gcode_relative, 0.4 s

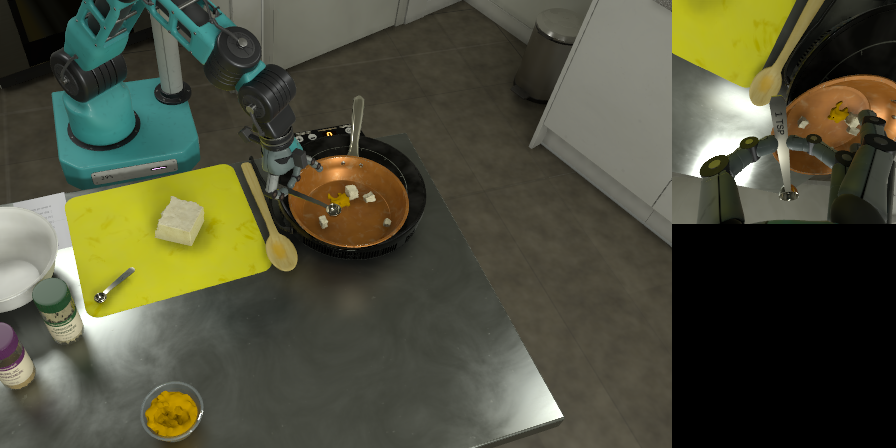R 454 316 1067, 11 16 -98, -63 78 6, 7, tips 0 -13 108, 19 76 116, 0 9 109, -19 75 117. Camera 1239 61 2001, -57 26 -78, 32 94 9

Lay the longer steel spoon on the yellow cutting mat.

G91 G1 X-5.2 Y-25.8 Z-2.1 A0.8 B2.2 C-20.1 S0.0
